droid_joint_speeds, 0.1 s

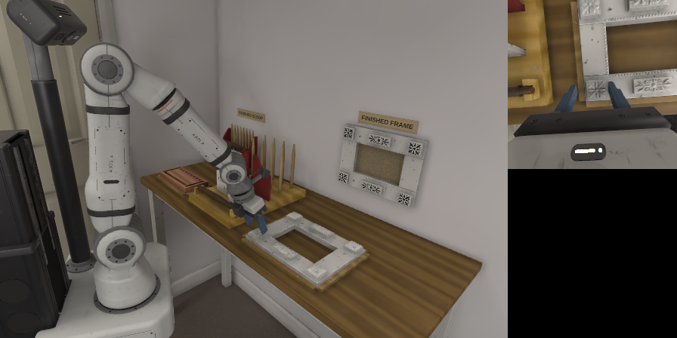R joints -7 -2 141 20 19 -36, 433 74 53, 36 16 -92, 42 -91 0, 57. Torso joints 364. Base. Camera 184 -736 564, 26 89 -36, 96 -28 2

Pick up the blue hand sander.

[-0.48, -0.37, -0.19, -0.72, 0.47, 1.15, 0.34, 0.000, 0.000, 0.000, 0.00]
